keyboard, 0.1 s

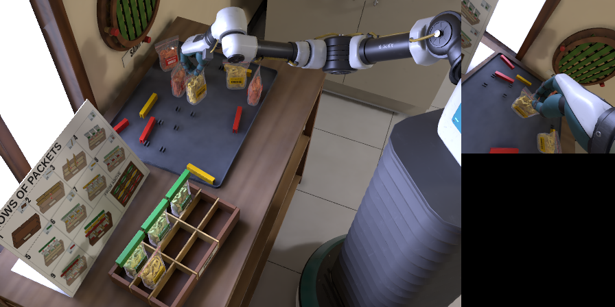R -96 1016 1012, 0 100 -1, -91 0 41, 0, tips 18 45 123, 21 58 123, 5 54 120, -10 40 66, -22 39 60. Base. Camera 2044, 0 82 58, 100 0 0

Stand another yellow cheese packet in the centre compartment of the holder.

> d1 r12 s20 e3
